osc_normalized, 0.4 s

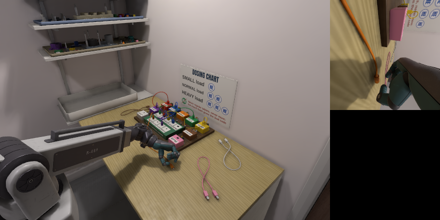R 560 -72 28, -28 -76 -58, 94 -34 0, 7, tips 17 29 104, 18 67 105, 7 36 86, -8 31 79, -18 32 70. Base. Camera 99 -517 693, 60 63 -49, 72 -70 -3

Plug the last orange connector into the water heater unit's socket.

[0.003, 0.002, -0.138, 0.000, 0.000, 0.014, 0.85, 0.000, 0.000, 0.000, 0.000, 0.000, 0.000, 0.000, 0.000, 0.000, 0.000, 0.000, 0.000, 0.000, 0.000, 0.000, 0.000, 0.000, 0.000]
